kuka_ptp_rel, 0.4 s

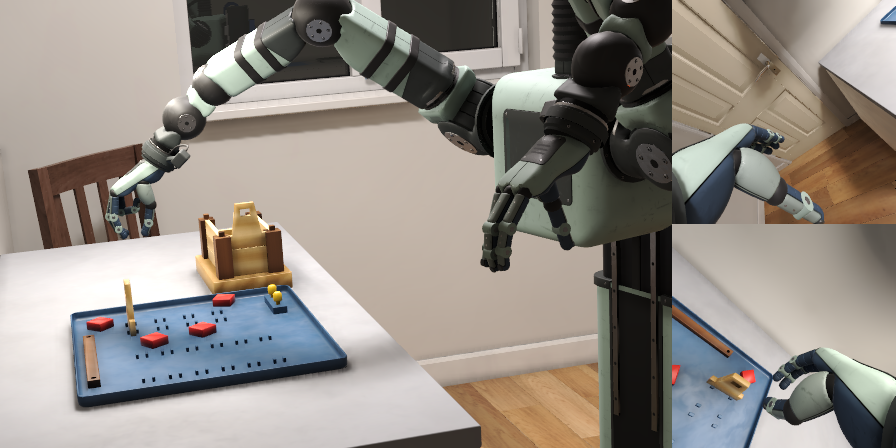R joints 132 10 -46 85 -29 -9 14, 558 -501 164, 0 0 -100, 88 -47 0, 20, tips 12 23 104, 20 56 105, 6 55 105, -8 34 55. L joints 156 -13 -59 121 -56 -13 -14, 437 352 266, 0 0 -100, -100 0 0, 81, tips 13 10 103, 18 -89 104, 3 -89 105, -11 -90 102. Torso joints 683. Base. Camera 1144 1218 554, -48 -85 -22, -86 50 -7

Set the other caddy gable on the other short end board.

R: PTP_REL {A1 -6.50, A2 3.76, A3 3.55, A4 -7.28, A5 -4.22, A6 1.78, A7 -6.43}
R: GRIP(19.8)
L: PTP_REL {A1 0.04, A2 0.03, A3 -0.06, A4 0.08, A5 -0.02, A6 0.00, A7 -0.10}
